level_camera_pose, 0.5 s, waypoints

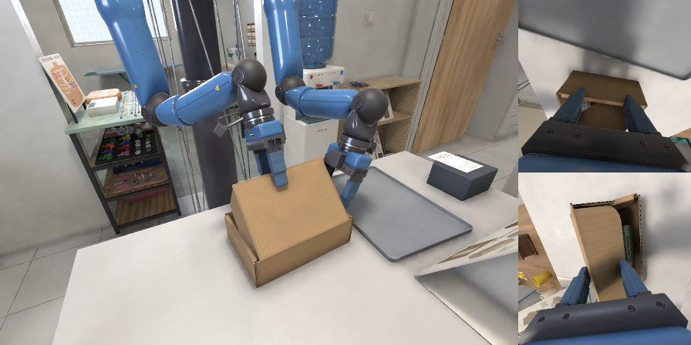R 17 292 464, 20 91 -37, -41 42 81, 55. L 162 369 500, -31 94 -16, 45 0 -89, 70. Base. Camera 1234, -3 51 86, 100 5 0
R504573366520591463459542581055 L540592375469594484545500411070 B500500500

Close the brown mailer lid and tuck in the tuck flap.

R503583369527580447464560572053 L540594375470594484545500411070
